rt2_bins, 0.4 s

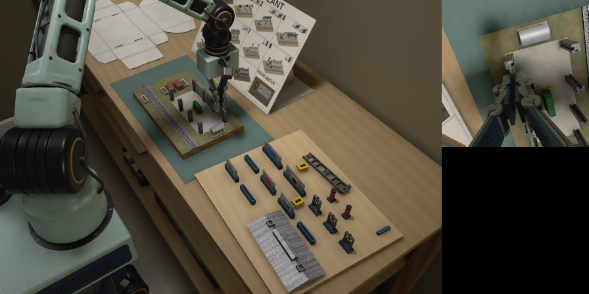R 510 248 72, 0 0 -100, -100 1 0, 2. Base. Camera 22 -524 871, 37 58 -73, 83 -55 -2

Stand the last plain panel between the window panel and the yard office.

0 128 128 128 128 128 128 224 128 128 128
